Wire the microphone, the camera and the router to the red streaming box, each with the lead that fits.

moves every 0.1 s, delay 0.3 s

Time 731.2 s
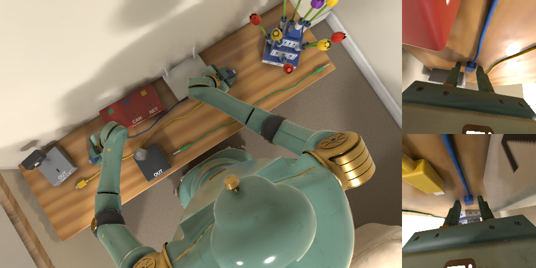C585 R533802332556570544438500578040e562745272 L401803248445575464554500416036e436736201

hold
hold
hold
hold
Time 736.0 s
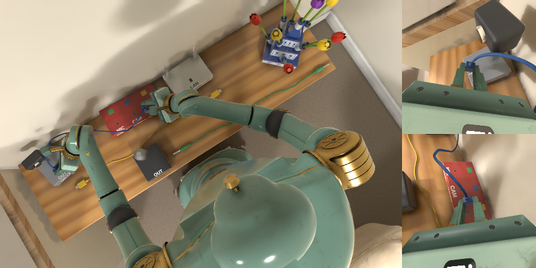C585 R451781295427568502464459584019e561743278 L377782238441563451473542587019e446741203

R491502494488496495500 L498500498511487509500
R492501493488496495500 L498500498511487509500
R493501493487496495500 L499501499510487508500
R494501494488497496500 L499501499510487508500
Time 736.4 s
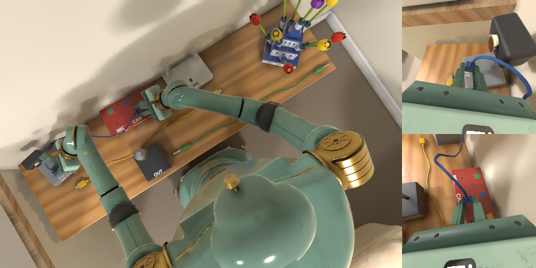C585 R447782292431571484456476586019e553738282 L376782237443564449452525584019e447741205

R496501496490498496500 L498500499509489507500
R498500497493498497500 L499500499506492505500
R499500497 L500500499503496502500
hold
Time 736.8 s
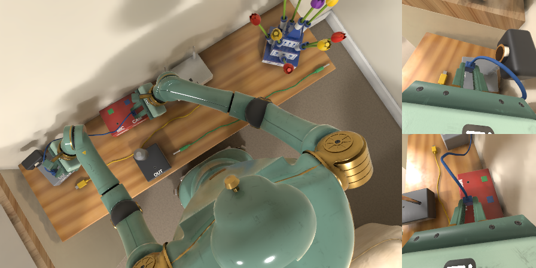C585 R444783289437571469451495587019e545733284 L375782236445565448435505576019e449741207

hold
hold
hold
hold
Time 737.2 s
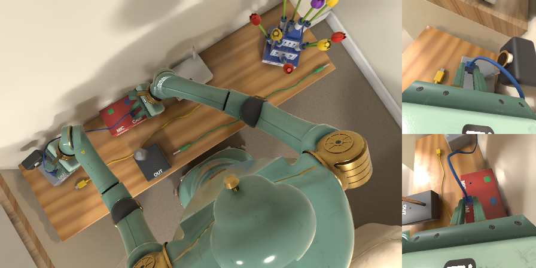C585 R443783289439571464449499586019e544732284 L375783236446565448431500572019e449741208

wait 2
R499502502499500500500 L498503502501500501500
R498505504 L496507503501501501500
R497507505499501500500 L495508504501502501500
R497506505 L495507504
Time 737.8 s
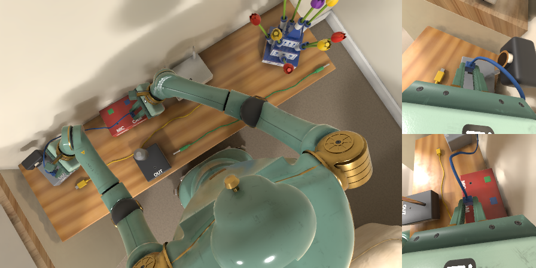C585 R443783289439571464449499586019e543732284 L374783236445565448431500572019e448740208

R499503503 L497504502
R500501501
L501500500
hold
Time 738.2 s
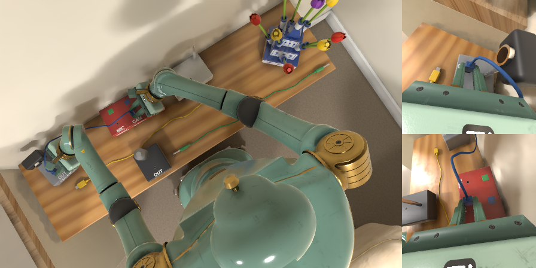C585 R442786291439570464450501587019e541730284 L372786238444565449432499573019e447739209

hold
hold
hold
L500500500
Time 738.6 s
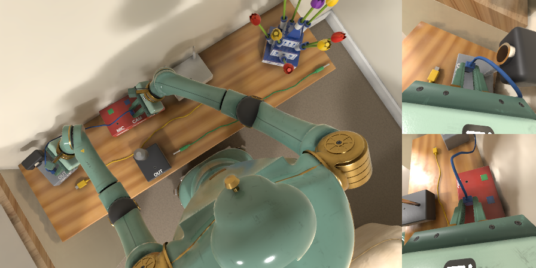C585 R442786291439570464450501587019e541730283 L372786238444565449432498573019e447739209

R500501499 L500501500
R500503499 L500502500
R500504500 L500504499500501500500
R500504500 L500505499
R500504500 L500505499
R500505500500500499500 L500505499
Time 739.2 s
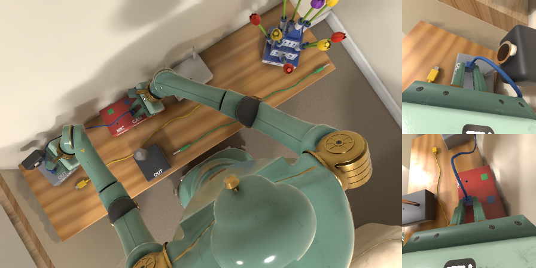C585 R442787291439570464450501587019e540730283 L372787238443565450433498574019e447739209

R500506500 L500506499
R500507500 L500508499
R501508500 L500509499
R501509499 L499509500
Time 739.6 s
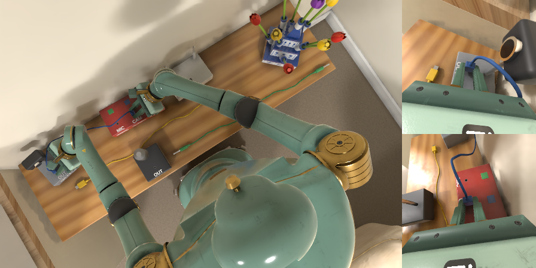C585 R442788291439570464450501587019e539729283 L372789238443565450433498574019e446739209

R500509499 L499509500
R500507499
hold
hold
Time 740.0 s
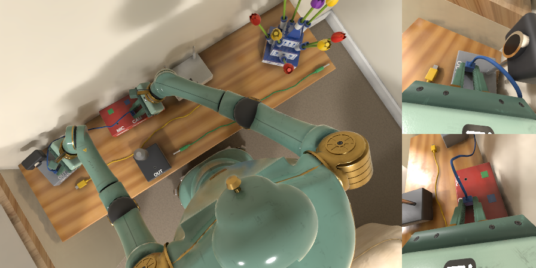C585 R442790291438570464450501587019e538729282 L372790238443564449433498574019e446738210

R500502500 L499503499e498501495
R500499499 L499499499e498502494
R501498499 L499498499
hold
hold
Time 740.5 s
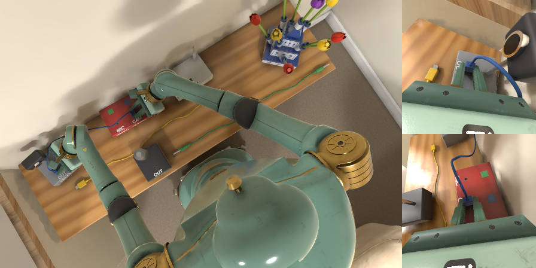C585 R442790291439570464450501587019e538730283 L372790238443565449433499574019e446739209

hold
R500499499500500500500 L500499499500500500500
hold
hold
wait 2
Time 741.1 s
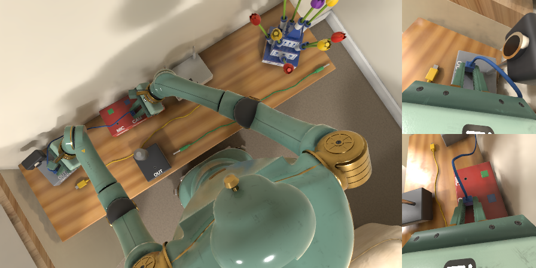C585 R442790291439571464450501587019e539730282 L372790238444566450433499574019e446739208

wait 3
R500499499500500500517 L500499499500500500517
hold
hold
R501500500 L501500500
hold
hold
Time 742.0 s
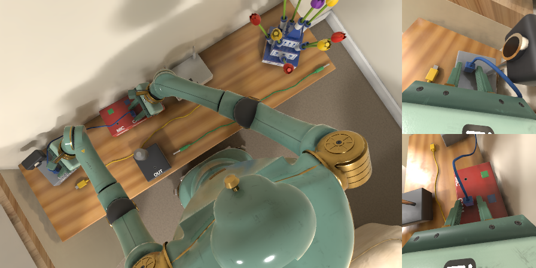C585 R442789290439571464450501587036e539730282 L372790237444566450433499574036e445739208

hold
hold
R503494502 L505492504500500501500
R507486504 L511482507
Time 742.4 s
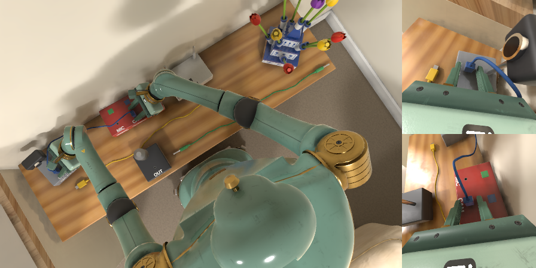C585 R442790291439571464450501587036e539730283 L372790238444566450433499574036e446739208

R511480506 L519473504498502499500
R514480506501500501500 L524469496494505496500
R518487507504501503500 L524472486491508494500
R521496506508502505500 L521478480488511492500
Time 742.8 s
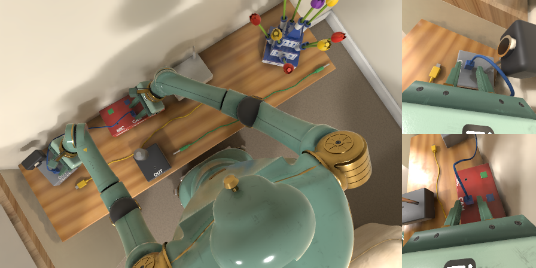C585 R444785292439571465450501587036e543732285 L377783240443566450434500575036e450741208

R523501506510502506500 L518483479487512492500
R523503506511502505500 L515487483487511492500e507507484
R524504507511503504500 L512491486487511491500
R524504506511503503500 L509493488487511491500
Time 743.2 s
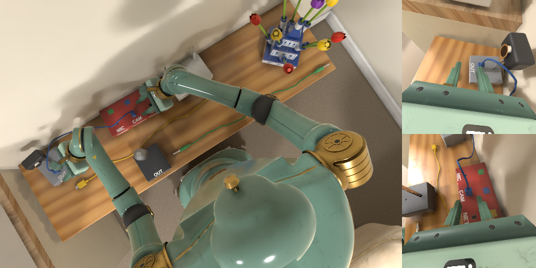C585 R453782295434570473453489587036e556738285 L386774233443564450447517583036e457746202

R524504506512503502500 L507495489487512491500
R524504506512503500500 L506497490487512491500
R524504506511504498500 L505499492487511491500
R524503506511504497500 L504500493488511492500
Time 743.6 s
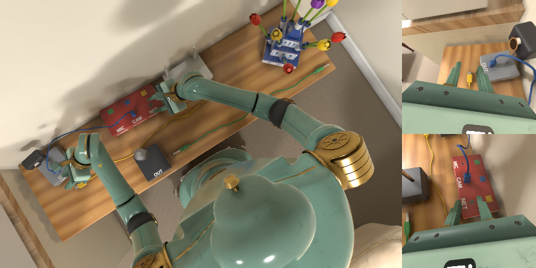C585 R463783298430571488457472586036e570743283 L390771228442563448465539585036e459748196

R524503506510504495500 L503500494488511492500
R524502505509505494500 L503501495488511491500
R522502505509505492500 L502502496487511491500e494499492
R521503505508505491500 L502503496487511491500e493498491
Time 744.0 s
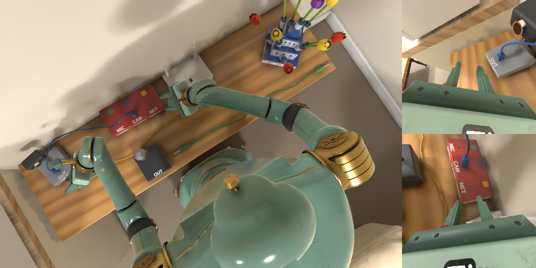C585 R473785301433574504460460583036e580745280 L392771225441560447485557581036e459748192

R520504504507505490500 L501504496488511491500
R520503504506504490500 L501504496488511491500
R518502504505504489500 L501504497488511491500
R517503504505504489500 L500504498488512491500
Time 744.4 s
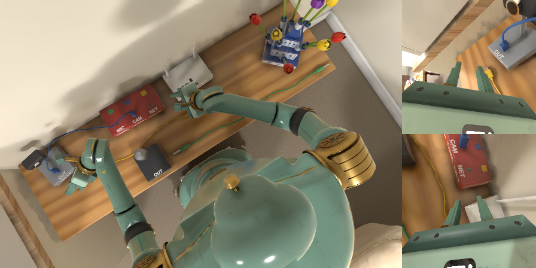C585 R482786303443581518461455581036e584746277 L393772224440558445506572569036e456748189

R516502503504504489500 L499504498488512491500
R516502502503503488500 L500505498488511491500
R514502503503503488500e490503492 L500505498488511491500
R513502503503503488500e489503492 L500505499488511491500
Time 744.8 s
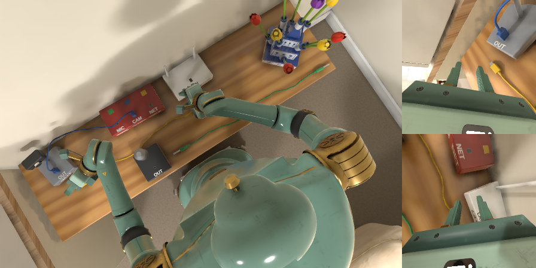C585 R490787304457587526459456580036e583747275 L393774223438557445527581553036e454747186

R514502502503503487500 L499505499488511491500
R513501502503503487500 L499505499488511491500
R513501503503502488500 L499506499488511491500
R513501503503502488500 L499506500488511491500
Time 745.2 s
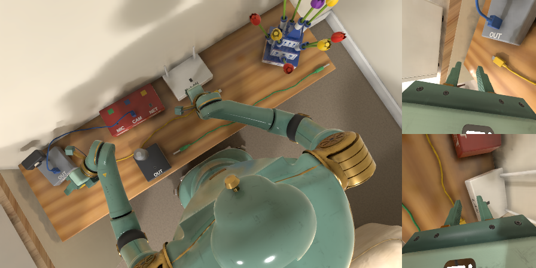C585 R496788306474591532455460580036e580748273 L393776222437555445545583532036e451746184

R512501502502502488500 L499505500488511491500e488495496
R511501502502502487500 L499505500488511491500
R511501502503502487500 L499506500488511490500
R511501502503501487500 L499506500488512490500
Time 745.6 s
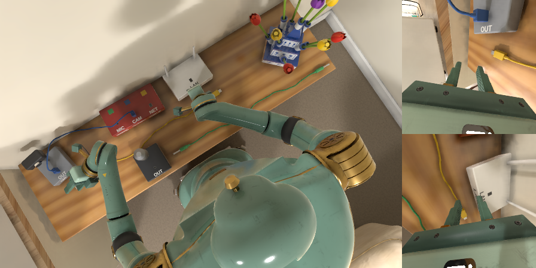C585 R501788307492593536451465580036e575748270 L392778222435554446560580508036e447745182

R511501502502501488500 L499505500488512491500
R511501502502501488500 L499505500488511491500
R511500502502501487500 L499506500488511490500
R510500502502500487500 L499506500488511490500
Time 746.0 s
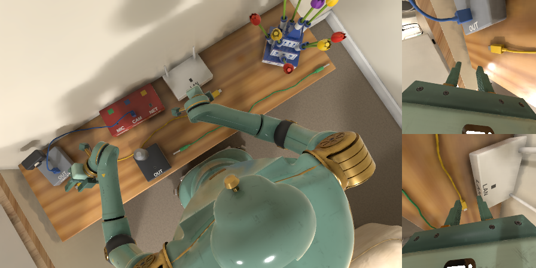C585 R506789308509592539446471579036e570748268 L392781222434553447569570483036e443743181

R510500502503500487500 L499505500488511491500
R509500502503500488500 L499505500488511491500
R509500502502500488500 L500505500488512491500
R509500502502500488500 L499505501489512491500e487492499
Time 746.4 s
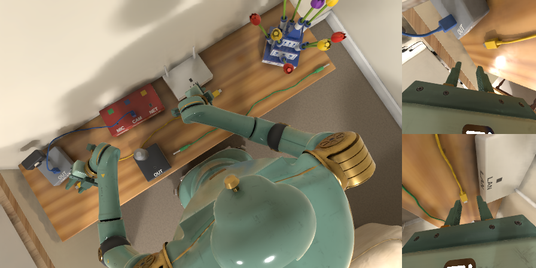C585 R510789309526587542442479579036e565748265 L391784222433553448574555461036e439740180

R509500502503500488500 L499505501489511491500e488492500
R508500502503499488500 L499505500488511490500e490493500
R508500502503499488500 L500505500488511490500e491493500
R508499502503499488500 L500505500488511491500
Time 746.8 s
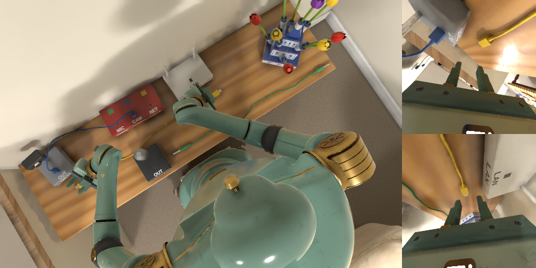C585 R514789310541579545439487578036e560747264 L391786222432553451571536440036e435738180

R507499502502498488500 L500505500488511491500
R507500503502498488500 L500504500489511491500
R506500502502499490500 L500503501491509492500
R505499501502499493500 L500502501494507494500
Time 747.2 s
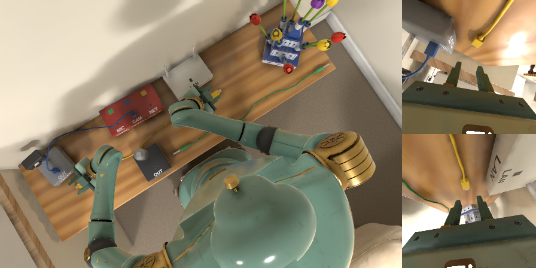C585 R517789311553569549436495577036e557746263 L390788222431554452564514424036e431735180

L500501500496504497500
R501500500500500499500
hold
hold
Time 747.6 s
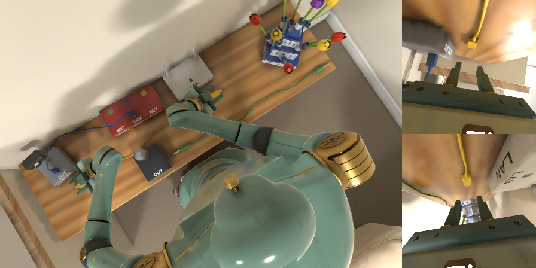C585 R519789312560562551435500576036e555746263 L390789222431555453556500417036e429733180

hold
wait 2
R500511502501500500503 L500512503
R500523503 L500523506500500499500
R500524503 L499524506
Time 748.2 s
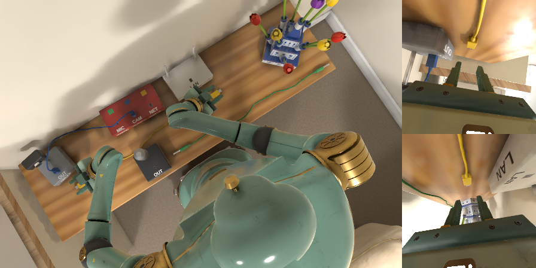C585 R519789312560562551435501576036e554746263 L390789222431555453556500417036e429733181

R500519502 L500519504
R500516500 L501516501501500500500
R500514499 L501514500
R500508499 L500508500
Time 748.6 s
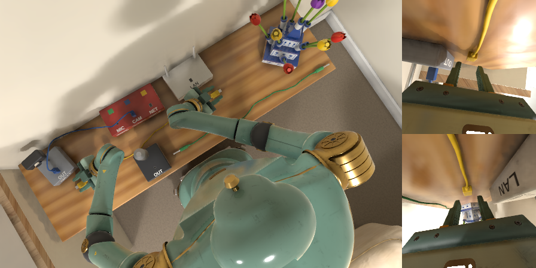C585 R519798313560561552435500576039e553744267 L390799224432556453557500418036e431734186

hold
hold
R500501500500500500461 L501501500500500500464
hold
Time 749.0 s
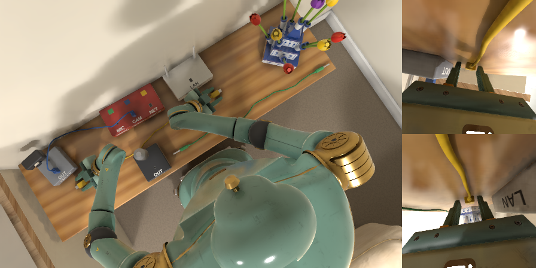C585 R519802313560561552435500576039e551743268 L390802224432556453557500418036e432735188

hold
hold
hold
hold
